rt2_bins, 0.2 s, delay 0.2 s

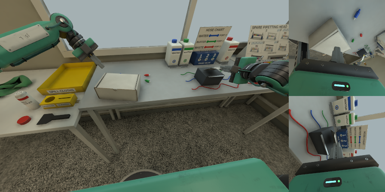R 544 -496 140, 93 -3 -37, 37 -1 93, 0. L 646 147 148, -13 -55 -82, 56 -72 40, 0. Base. Head -8 44. Camera 135 -13 392, 71 -10 -70, -14 -99 0

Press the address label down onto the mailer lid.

0 127 164 128 128 124 125 255 128 128 128 128 128 128 255 128 128 128 128 128
